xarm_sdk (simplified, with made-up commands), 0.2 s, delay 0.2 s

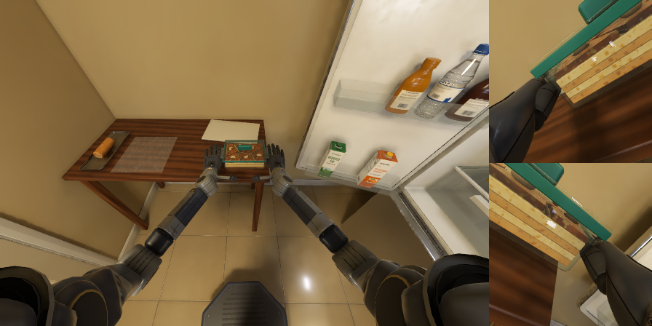R 663 -147 173, 51 1 -86, 86 -6 51, 28, tips 47 106 75, 27 145 95, 4 153 102, -18 145 97, -39 121 88. L 668 115 174, 51 -3 -86, -86 -3 -51, 27, tips 47 -106 75, 26 -143 97, 5 -153 102, -18 -145 98, -40 -123 85. Base. Head -1 48. Camera 116 -2 811, 66 -2 -75, -2 -100 0
right.set_servo_cartesian([662.9, -147.3, 173.0, 149.1, -2.0, 87.3])
right.set_gripper_position(249)
right.move_thumb(46.7, 106.2, 75.0)
right.move_index(26.8, 145.3, 95.0)
right.move_middle(4.5, 153.4, 101.9)
right.move_ring(-17.6, 145.0, 97.3)
right.move_little(-39.4, 120.5, 88.3)
left.set_servo_cartesian([667.7, 114.9, 173.8, -149.2, -2.5, -89.4])
left.set_gripper_position(240)
left.move_thumb(47.2, -106.1, 75.1)
left.move_index(26.5, -143.3, 96.7)
left.move_middle(4.6, -153.1, 101.7)
left.move_ring(-17.7, -144.5, 97.6)
left.move_little(-39.7, -122.6, 84.9)
base.move(0.0, 0.0, 0.0)
head.move(-1.4, 48.0)

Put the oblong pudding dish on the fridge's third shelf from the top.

right.set_servo_cartesian([610.5, -129.1, 243.7, 148.8, 0.2, 89.2])
right.set_gripper_position(335)
right.move_thumb(74.8, 95.6, 70.2)
right.move_index(27.2, 146.0, 91.2)
right.move_middle(4.0, 152.9, 101.6)
right.move_ring(-17.5, 144.9, 97.8)
right.move_little(-39.2, 122.2, 85.5)
left.set_servo_cartesian([614.9, 105.4, 244.5, -148.9, -0.2, -91.3])
left.set_gripper_position(329)
left.move_thumb(74.4, -96.0, 69.6)
left.move_index(26.6, -143.4, 96.6)
left.move_middle(4.8, -153.6, 102.2)
left.move_ring(-17.8, -144.5, 97.6)
base.move(-0.1, 0.0, 0.0)
